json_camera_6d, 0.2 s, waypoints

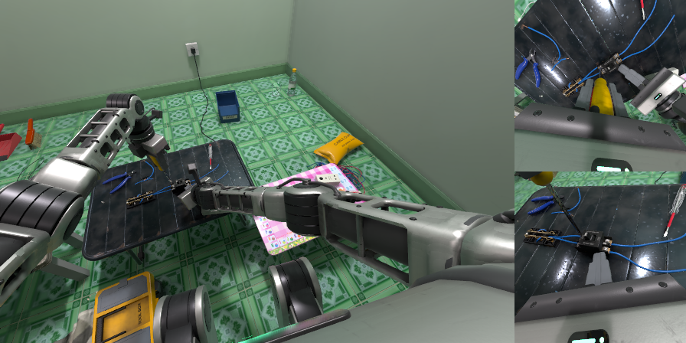R -248 64 710, -59 -4 81, 68 -57 47, 0. L -313 -23 630, 0 62 78, 90 34 -27, 27. Base. Head -15 50. Camera 889, 0 -64 -77
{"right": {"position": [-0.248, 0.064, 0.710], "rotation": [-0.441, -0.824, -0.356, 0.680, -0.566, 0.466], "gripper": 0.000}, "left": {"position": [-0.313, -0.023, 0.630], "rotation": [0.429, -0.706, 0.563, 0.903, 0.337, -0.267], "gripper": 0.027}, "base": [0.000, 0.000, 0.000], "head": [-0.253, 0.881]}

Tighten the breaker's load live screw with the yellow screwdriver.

{"right": {"position": [-0.248, 0.064, 0.709], "rotation": [-0.441, -0.824, -0.356, 0.680, -0.566, 0.466], "gripper": 0.000}, "left": {"position": [-0.313, -0.022, 0.632], "rotation": [0.429, -0.707, 0.562, 0.903, 0.337, -0.266], "gripper": 0.000}, "base": [0.000, 0.000, 0.000], "head": [-0.253, 0.881]}
